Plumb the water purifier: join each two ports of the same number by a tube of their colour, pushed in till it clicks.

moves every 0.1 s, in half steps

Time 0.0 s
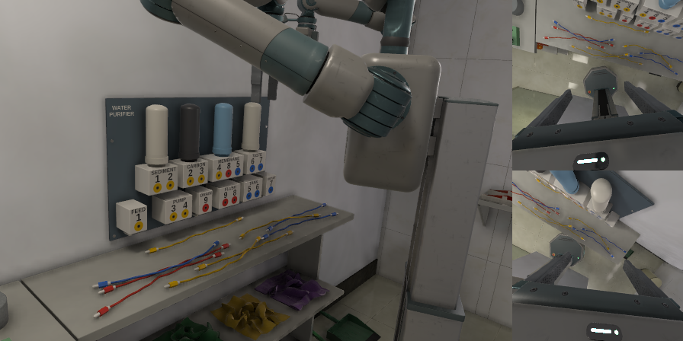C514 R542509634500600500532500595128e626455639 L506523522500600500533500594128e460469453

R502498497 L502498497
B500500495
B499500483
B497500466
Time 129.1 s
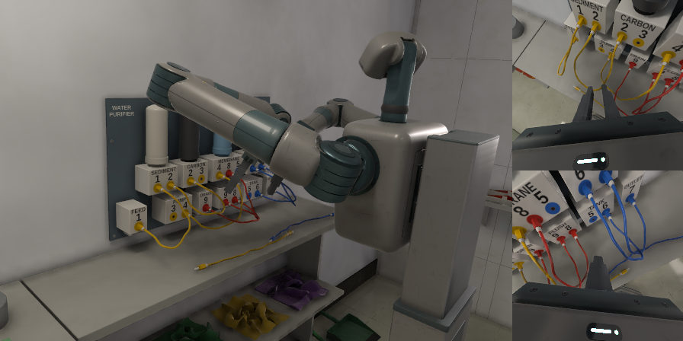C514 R520612600471588537595523519000e582538646 L484595549451587504507499600020e451515498

R556544481505544489500e434504471 L512518427497456500500e515468503
R556544481504544488500e435494467 L510526428500456500500e507484500
R556546481505544486500e437480464 L509538427500456500500e496510502
R557548483503544485500e445490467 L506548428500456500500e489530502
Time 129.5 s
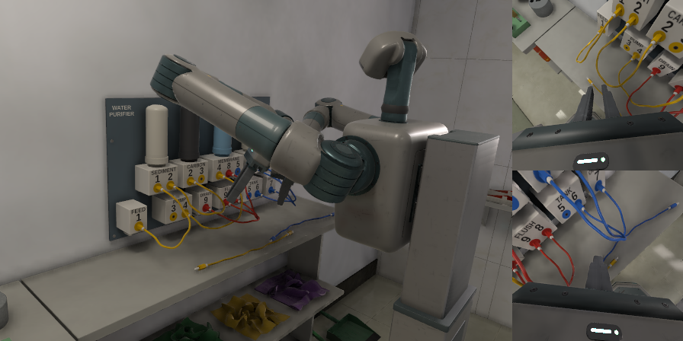C514 R530620597488588545598516494000e571538641 L486600537451587491480499598020e453512498

R556552481502542487500e451504472 L503560428498456499500e483542500
R556554481502542487500e456508475 L503570428498456499500
R555558483499542487500e465522480 L503582428500456500500
R552560483499544487500e474536488 L500594428499456502500
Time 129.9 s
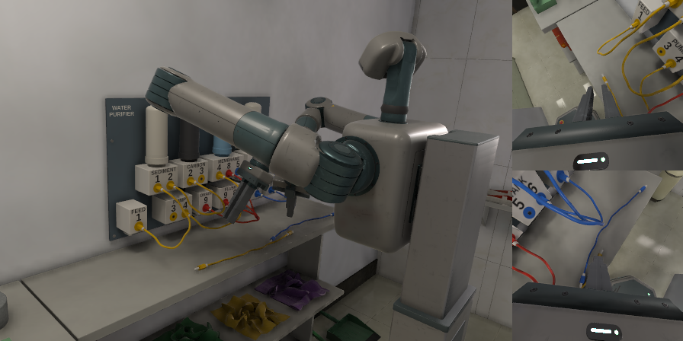C514 R540630595508588547594509468000e562539635 L486612524456587478455500589020e450520499

R548562486498544486500 L496604435500458500500
R542560491498540489500 L487608446500460500500
R518548506497532490500 L465598480500468500500
R495530521498522493500 L442582515500478500500
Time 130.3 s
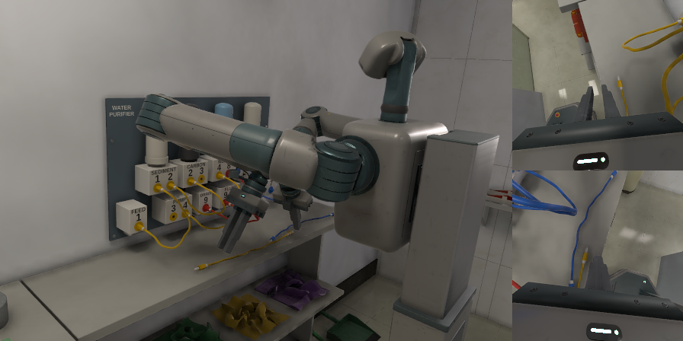C514 R546641593526587542584502446000e561548635 L483631515462587467434500575020e445536496

R476512529 L431556544500488500500
R470502530500504500521 L435538551e490534483
R474496525 L448522547
R481496519 L464512536
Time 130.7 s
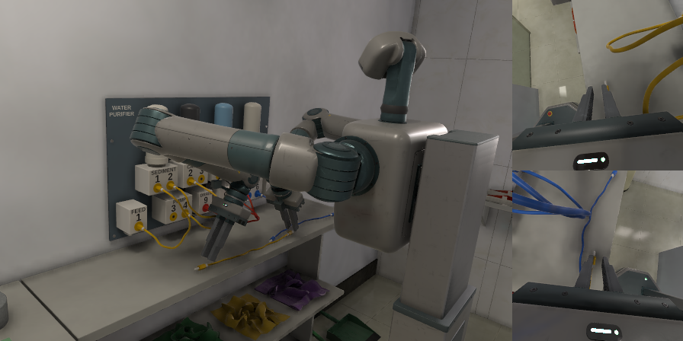C514 R542642598529587540581500442021e562549637 L472640522465586464430501571020e443543493

R490496510 L480504520
R495498504500500500500
hold
R501498498
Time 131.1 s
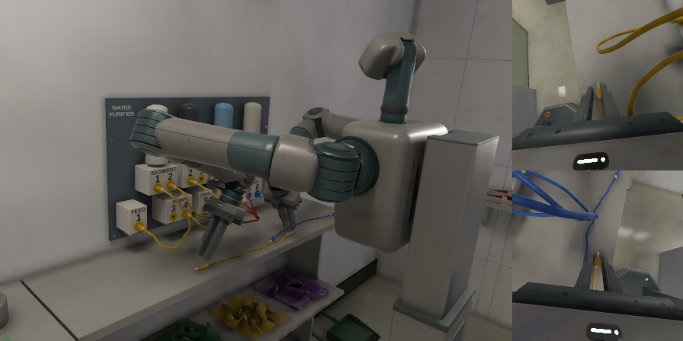C514 R540642600529587540581500441021e563548637 L469641525464587465430500572020e443544492

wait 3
L503498500
R503498500
hold
L503498500
hold
hold
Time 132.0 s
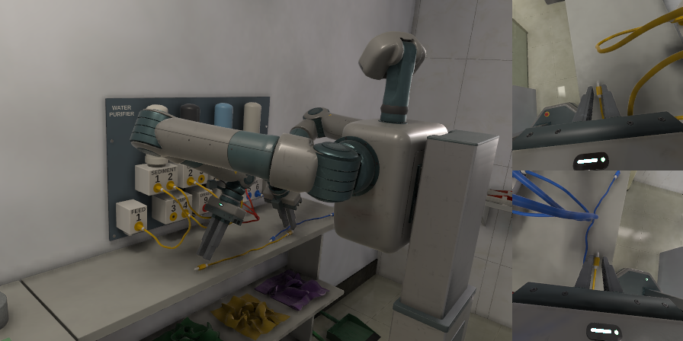C514 R540642600529587540581500441021e563548637 L469641525464587465430500572020e443544493

R501514498 L502518504
R502530497500502500500 L501536506500502500500
R502538497 L501546506
R501536498 L500540503
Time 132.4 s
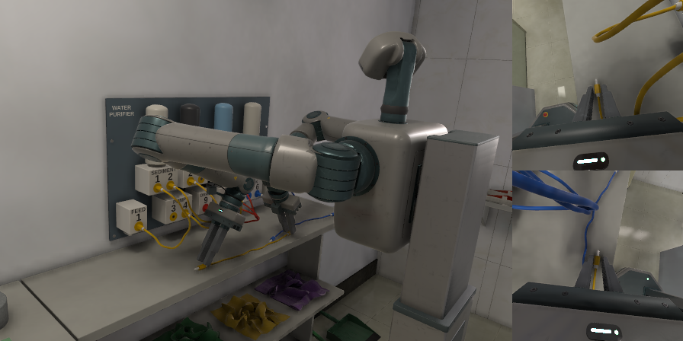C514 R540647600530587540581500441021e562551637 L469647526464587465431500572020e443547494

R501522498 L503524500
hold
hold
L501500498
hold
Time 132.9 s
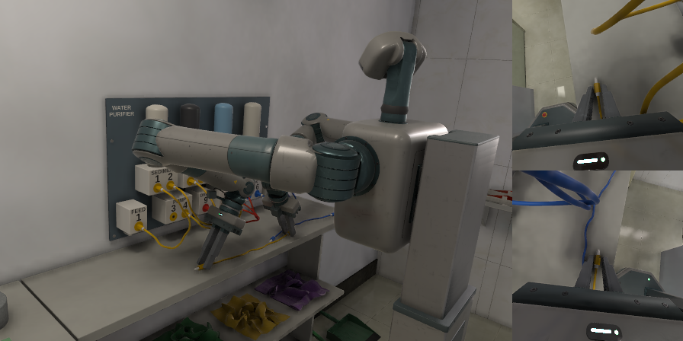C514 R540649600530587540580500441021e562553636 L469649526464587465431500572020e443550495

hold
R501502496
R499502494
R498502493
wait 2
